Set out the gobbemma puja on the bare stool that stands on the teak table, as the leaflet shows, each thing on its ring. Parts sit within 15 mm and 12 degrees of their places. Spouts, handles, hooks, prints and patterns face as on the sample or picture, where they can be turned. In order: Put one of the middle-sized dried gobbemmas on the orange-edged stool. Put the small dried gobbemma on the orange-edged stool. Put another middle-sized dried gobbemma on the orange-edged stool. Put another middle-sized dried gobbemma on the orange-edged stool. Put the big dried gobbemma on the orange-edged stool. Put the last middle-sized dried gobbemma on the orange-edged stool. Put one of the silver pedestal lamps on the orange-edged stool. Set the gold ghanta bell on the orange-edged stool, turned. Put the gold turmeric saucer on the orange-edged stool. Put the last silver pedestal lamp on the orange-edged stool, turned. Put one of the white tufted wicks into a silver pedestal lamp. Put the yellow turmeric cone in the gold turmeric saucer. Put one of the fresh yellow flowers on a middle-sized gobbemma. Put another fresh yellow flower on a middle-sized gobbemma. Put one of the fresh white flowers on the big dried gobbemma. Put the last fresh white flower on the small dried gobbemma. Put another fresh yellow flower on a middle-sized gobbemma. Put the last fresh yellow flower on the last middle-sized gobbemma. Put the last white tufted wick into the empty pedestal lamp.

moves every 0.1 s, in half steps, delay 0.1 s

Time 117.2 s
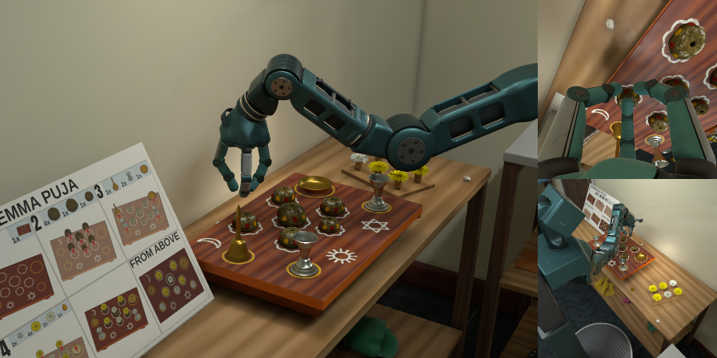C523 R490657610498600502591503459018t500483651i516509651m486508651e567630605

R459558572502516503500
R469568555501512502500
R477570537500508503500
R487556520
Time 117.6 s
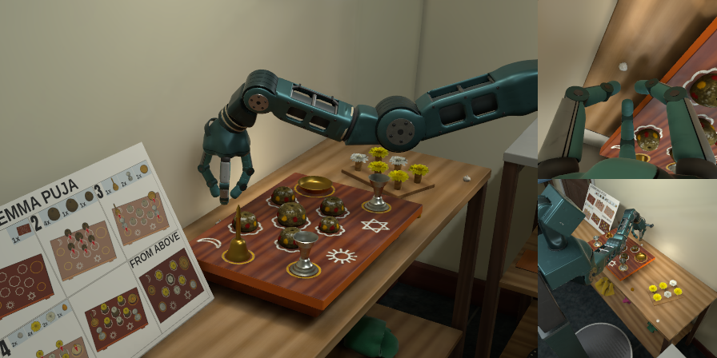C523 R482670626497600502586504449024t500480652i518510652m482510652e564624613

R493536508
R498516501
R499504498
hold
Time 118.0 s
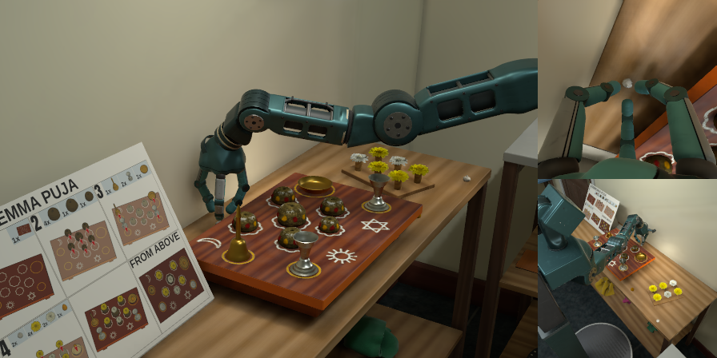C523 R480679629496600502585505447024t500480652i518510652m482510652e563623614

hold
R501512502
R501526502
R500530503
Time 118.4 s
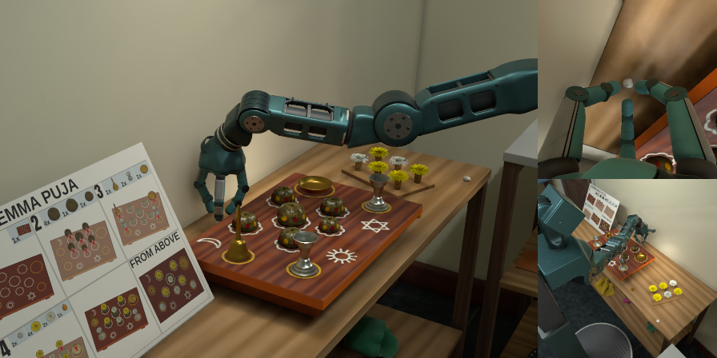C523 R480681629496600502585505447024t500480652i518510652m482510652e563623614

R500526503
R500516503
hold
hold
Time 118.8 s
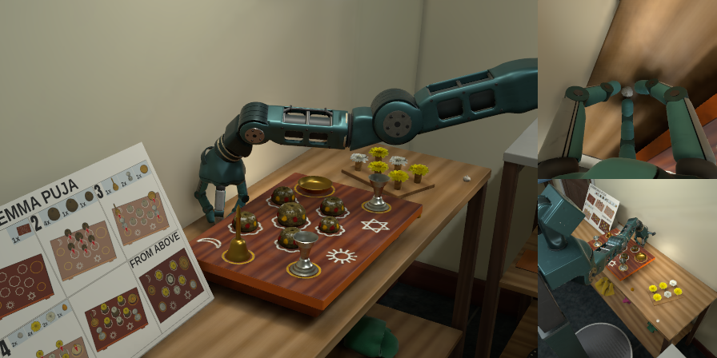C523 R480685629496600502585505447024t500480652i518510652m483510652e563621615

R500502500t500503500i498499500m502499500
R500500500t500505500i496498500m504498500
Rt500505500
Rt500501500i499499500m501499500
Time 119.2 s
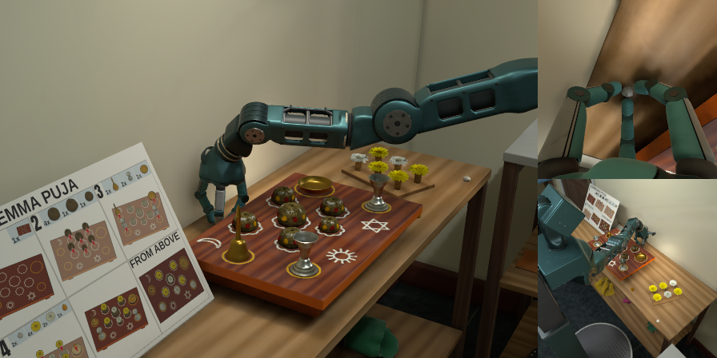C523 R480685629496600502585505447020t500482652i516510652m484509652e563621615

R500496500t500502499i497498499m503498499
R500492500t500502499
hold
Rt500500501i500500501m500500501
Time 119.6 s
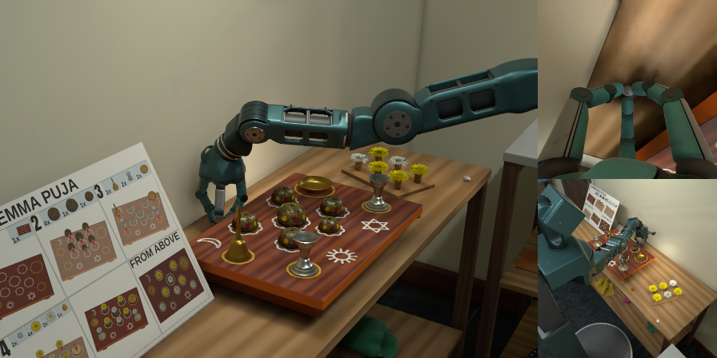C523 R480684629496600502585505447013t500485652i513508652m487507652e563622615

Rt500501500i499499500m501499500
Rt500499501i500500501m499500501
R500498500
R500486500
R500470497
R508446487502498499500
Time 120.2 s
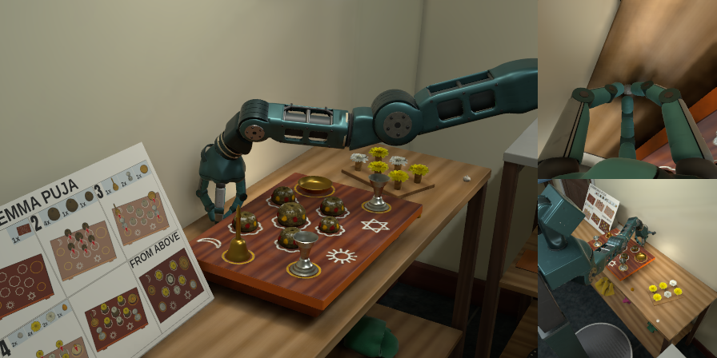C523 R480682629496600502585505447013t500485653i513507653m487507653e563623614

R514426472500496500500
R526422451500492500500
R538426434500486500500
R545440420500484497500
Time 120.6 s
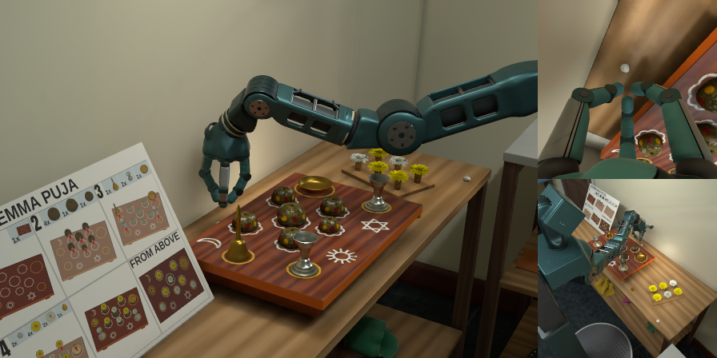C523 R483668623495600503587506450013t500485653i513507653m487507653e565627611

R547452413500482497500
R549462409499482498500
R550470406499482498500
R552474405500482497500
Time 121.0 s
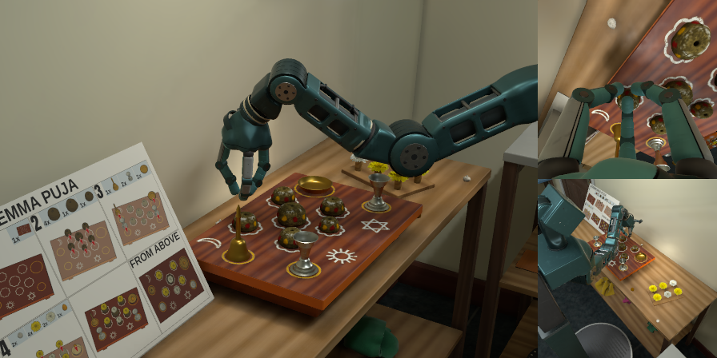C523 R493657604494600502592506462013t500485653i513507653m487507653e569634602

R552474405500482497500
R552474405500482500500
R550474406500482500500
R550476406499482498500
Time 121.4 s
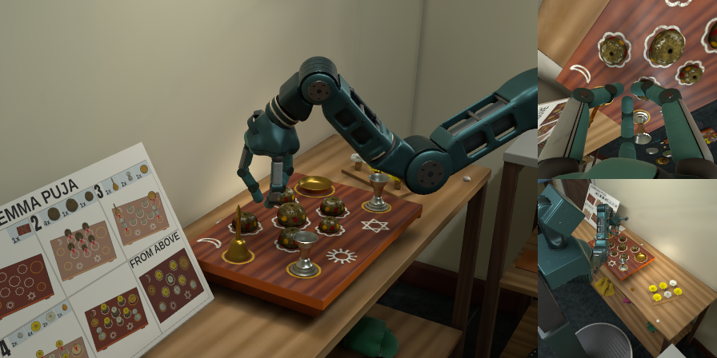C523 R504651583494600502597506475013t500485653i513507653m487507653e573638591

R550476406499484498500
R546480414499488498500
R539488429499492498500
R526502454
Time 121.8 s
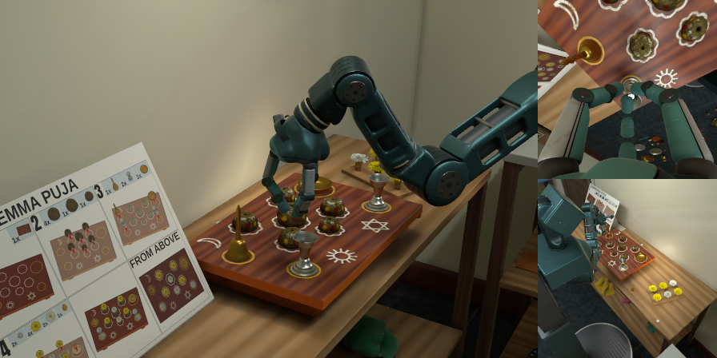C523 R515646563494600501599506487013t500485653i513507653m487507653e577637579

R512514476
R506512491
hold
R500500500
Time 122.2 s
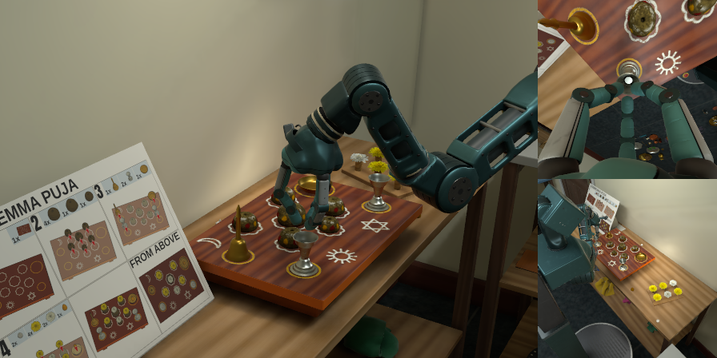C523 R519647556495600500599505488013t500485653i513507653m487507653e580638575

hold
R498500504t500498500i502501500m498501500
R494502512t500494500i505503500m495503500
R488504524
R476508545500504500500
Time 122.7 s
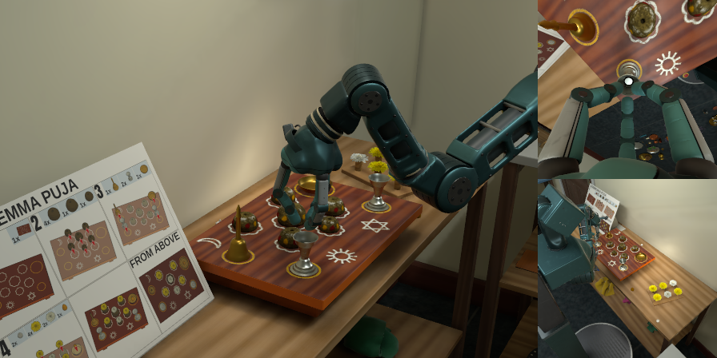C523 R519648557495600500599505488017t500483653i514508653m486508653e579638576

R466512565501508502500i502501500
R458514581501510502500
R454514589501514502500
R453516592501516502500
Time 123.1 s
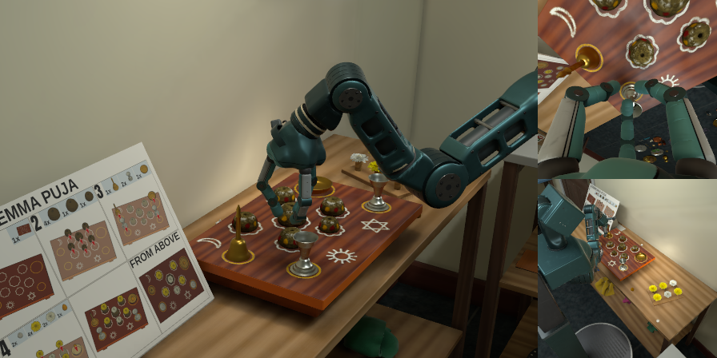C523 R512650570495600501598506483024t500479653i518510653m482510653e576639584

R453516592500518503500
R453514592500518503500
R452516590501516502500
R452518590502516503500
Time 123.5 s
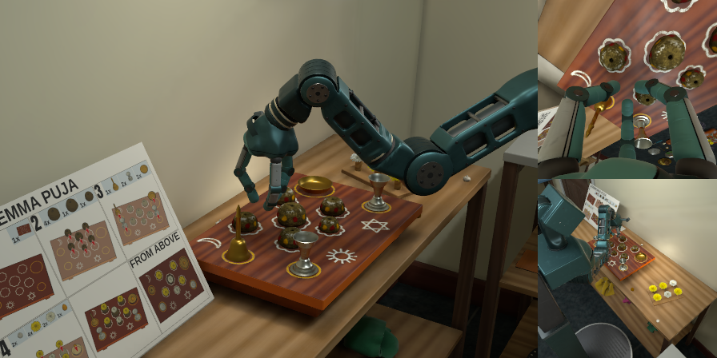C523 R500654593494600502595507469025t500479653i518510653m482510653e571637598

R454520589502518503500
R455526588500518503500
R456534585500516503500
R457546579502516503500
